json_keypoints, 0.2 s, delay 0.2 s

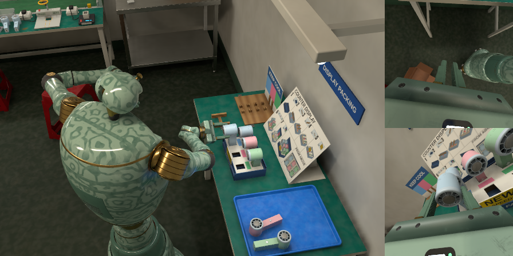R 597 -147 147, 76 -62 -20, -63 -62 -48, 56. L 454 316 213, 22 -37 -90, -87 -50 0, 14. Base. Camera -567 -765 1489, 57 41 -71, 56 -83 -2
{"right": {"points": [505.3, -73.5, 170.9, 620.6, -123.7, 164.9, 572.8, -171.0, 128.6]}, "left": {"points": [427.9, 360.4, 321.7, 439.5, 307.7, 213.2, 468.7, 324.6, 213.4]}, "base": [0.0, 0.0, 0.000]}

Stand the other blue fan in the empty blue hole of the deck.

{"right": {"points": [505.7, -78.2, 149.9, 617.9, -131.3, 139.6, 576.1, -171.5, 106.8]}, "left": {"points": [427.6, 360.3, 321.9, 439.2, 307.6, 213.4, 468.4, 324.5, 213.6]}, "base": [0.1, 0.0, 0.000]}
